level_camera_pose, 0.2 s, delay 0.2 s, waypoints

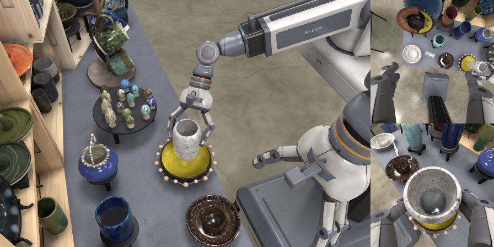R 11 752 570, -22 75 -63, -95 -1 33, 70, tips 0 -44 145, 12 44 146, -12 44 146. L 153 441 215, -25 97 -1, -43 -10 90, 126, tips 0 75 145, 12 -74 147, -12 -74 147. Camera 904, 0 77 64, 100 -1 0
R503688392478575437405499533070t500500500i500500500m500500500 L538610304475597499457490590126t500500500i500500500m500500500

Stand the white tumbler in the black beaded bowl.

R503693392478575437405499533055t500536490i500469494m500469494
